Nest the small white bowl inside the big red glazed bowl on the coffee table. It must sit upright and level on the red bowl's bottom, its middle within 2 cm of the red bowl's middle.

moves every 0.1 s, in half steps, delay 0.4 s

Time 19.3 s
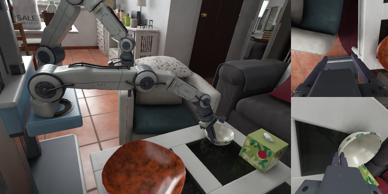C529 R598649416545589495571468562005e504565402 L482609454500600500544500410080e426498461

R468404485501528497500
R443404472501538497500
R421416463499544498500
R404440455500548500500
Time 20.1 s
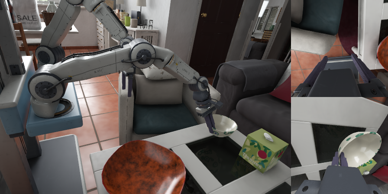C529 R589629411544589484583467545005e499542403 L482609454500600500544500410080e426498461

R396500452500550500500
R397500453499548498500
R397498453499548498500
R397498455499550498500
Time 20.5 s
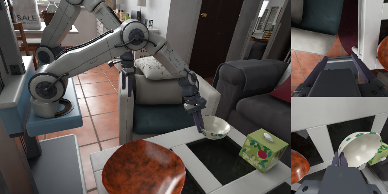C529 R572625402538589473592467520005e492526402 L482609454500600500544500410080e426498461

R399498455500550500500
R397498455500550500500
R397498453500550500500
R393498455499550498500
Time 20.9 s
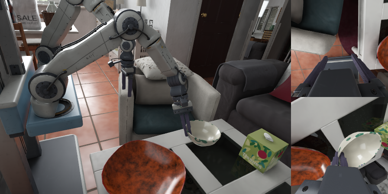C529 R555625395530588464594466495005e486518402 L482609454500600500544500410080e426498461

R390498453499550498500
R388498452499548498500
R385500451499548498500
R383504451500548500500
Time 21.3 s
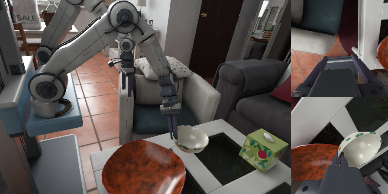C529 R538625387518588457589466468005e482513401 L482609454500600500544500410080e426498461

R384508453500544500500
R396518458500538500500
R411528464497528499500
R437538474497518499500
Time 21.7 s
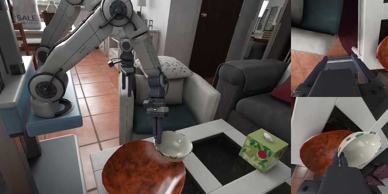C529 R520625379507588454576465445005e478508398 L482609454500600500544500410080e426498461

R457542482
R479536492
R489526497500500500500
hold
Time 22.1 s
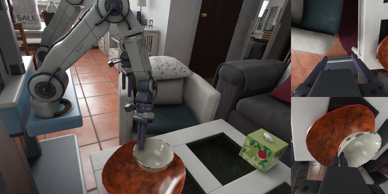C529 R503629372497588453563465431005e476505395 L482609454500600500544500410080e426498461

R500504500
hold
R502498499497500499500
hold
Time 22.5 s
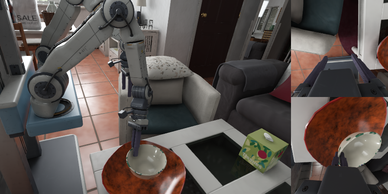C529 R499635371496588453562466429005e479509395 L482609454500600500544500410080e426498461

R500498500
hold
hold
R500504500
R500512500
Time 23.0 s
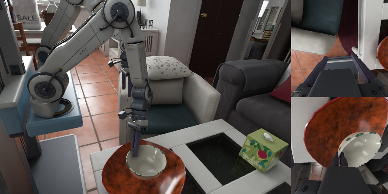C529 R499635371496588453562465429005e480509395 L482609454500600500544500410080e426498461

R497528499
R497538499
R497544499
R500544500
R498538501
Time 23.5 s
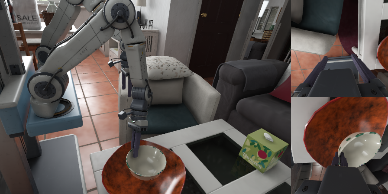C529 R499636371496588453562465430005e481510395 L482609454500600500544500410080e426498461

R500530500
R500520500
R500512500
R500506500
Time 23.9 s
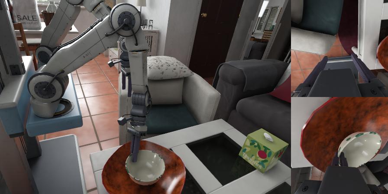C529 R499643370496588453562465430005e485515396 L482609454500600500544500410080e426498461

hold
hold
hold
R500500500500500500531
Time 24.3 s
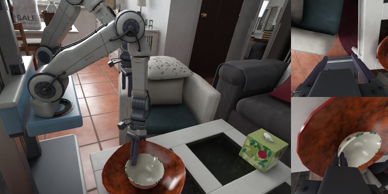C529 R499648370496588453562465430005e488519397 L482609454500600500544500410080e426498461

hold
hold
hold
R501496502
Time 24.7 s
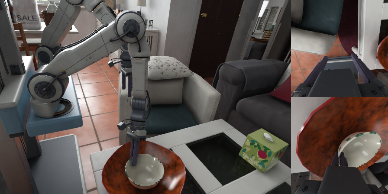C529 R499648370496588453562465430005e488520397 L482609454500600500544500410080e426498461

R501492504
R501478510
R502464518
R502442525500500500513
R503422530
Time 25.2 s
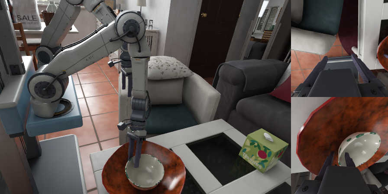C529 R499648370496588453562465430036e488519397 L482609454500600500544500410080e426498461

R503408530500500500521
R503400528
R500404521501500502511
R499414515
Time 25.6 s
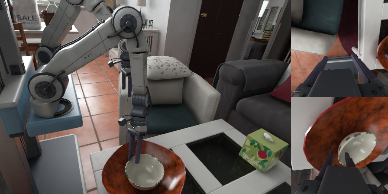C529 R499643373496588453562465430047e485515398 L482609454500600500544500410080e426498461

R499432509
R499452504
R501472502
hold
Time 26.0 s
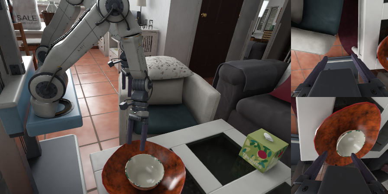C529 R500627377496588453562465430079e473504398 L482609454500600500544500410080e426498461

hold
hold
hold
hold
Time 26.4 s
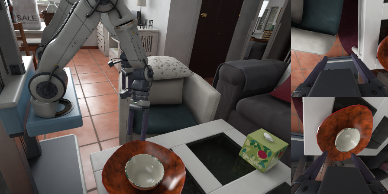C529 R499618379496588453562466429079e466499396 L482609454500600500544500410080e426498461

hold
hold
hold
hold
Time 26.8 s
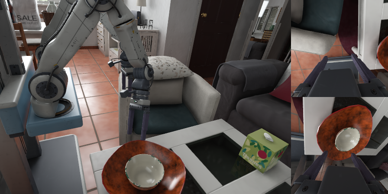C529 R500618379496588453562466429079e466499396 L482609454500600500544500410080e426498461

hold
hold
hold
hold
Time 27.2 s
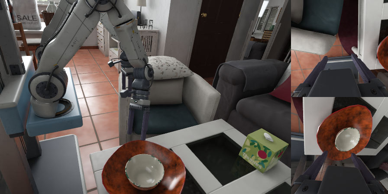C529 R500618379496588453562465429079e466499396 L482609454500600500544500410080e426498461

done
